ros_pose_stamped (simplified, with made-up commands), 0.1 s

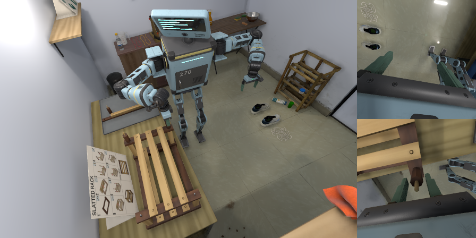R 478 -305 287, 0 0 -100, -100 -5 0, 42. L 261 435 136, 0 0 -100, 0 -100 0, 110. Base. Camera 1133 -357 1084, -63 12 -77, 30 95 -9
right_pose: {position: {x: 0.4782, y: -0.3053, z: 0.2869}, orientation: {x: -0.725, y: 0.689, z: 0.000, w: 0.002}}
right_gripper: {position: 0.0419}
left_pose: {position: {x: 0.2609, y: 0.4345, z: 0.1356}, orientation: {x: 1.000, y: -0.001, z: 0.000, w: 0.002}}
left_gripper: {position: 0.1100}
base: {forward: 0.0000, left: 0.0000, turn_left: 0.000}

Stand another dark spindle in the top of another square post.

right_pose: {position: {x: 0.4758, y: -0.3080, z: 0.3279}, orientation: {x: -0.728, y: 0.686, z: 0.000, w: 0.002}}
left_pose: {position: {x: 0.2608, y: 0.4347, z: 0.1354}, orientation: {x: 1.000, y: 0.000, z: 0.000, w: 0.002}}
base: {forward: 0.0001, left: 0.0001, turn_left: 0.000}
